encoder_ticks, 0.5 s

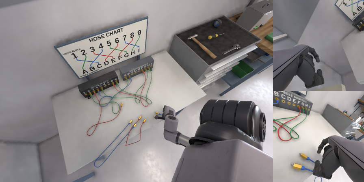R joints -45 2 110 -41 -60 106, 153 -378 46, 12 1 -99, 13 -99 0, 12, tips 16 27 108, 23 65 109, 5 43 74, -11 40 66, -27 37 59. L joints -25 15 140 0 -50 0, 406 311 296, 48 15 -86, -87 21 -45, 12, tips 16 -28 108, 23 -66 109, 5 -43 74, -11 -40 66, -27 -38 59. Torso joints 601. Base. Head -58 62. Camera 194 -55 896, 25 -40 -88, -85 -52 0
1534,2072,3294,1583,1360,3256,12,16,27,108,23,65,109,5,43,74,-11,40,66,-27,37,59,1763,2223,3641,2050,1482,2051,12,16,-28,108,23,-66,109,5,-43,74,-11,-40,66,-27,-38,59,601,0,0,2048,1384,2754

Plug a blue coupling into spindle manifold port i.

1566,2078,3204,1565,1406,3298,12,16,28,108,22,66,109,5,43,74,-11,40,66,-27,37,60,1763,2224,3641,2050,1482,2051,12,16,-28,108,23,-66,109,5,-43,74,-11,-40,66,-27,-38,59,601,0,0,2048,1385,2754
